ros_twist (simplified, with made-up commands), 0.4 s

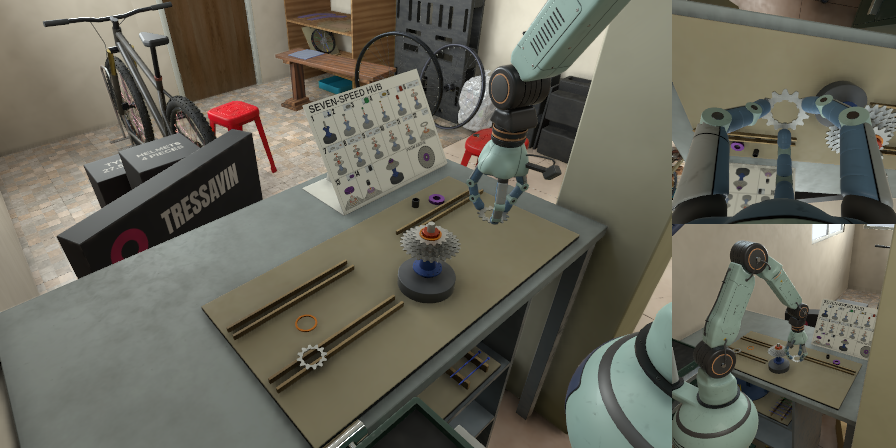R 387 -135 981, 1 -1 -100, 39 92 0, 42, tips 0 -26 147, 28 15 146, -25 15 147. Base. Camera -4 570 1490, 65 -50 -58, -63 -77 -4

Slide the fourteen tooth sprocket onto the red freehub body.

twist: {linear: {x: 0.069, y: 0.214, z: 0.083}, angular: {x: 0.01, y: 0.00, z: 0.06}}
gripper: {position: 0.027}
thumb: {thumb_x: 0.000, thumb_y: 0.000, thumb_z: 0.000}
index: {index_x: 0.000, index_y: 0.000, index_z: 0.000}
middle: {middle_x: 0.000, middle_y: 0.000, middle_z: 0.000}
cmd_vel: {linear: {x: 0.000, y: 0.000}, angular: {z: 0.000}}
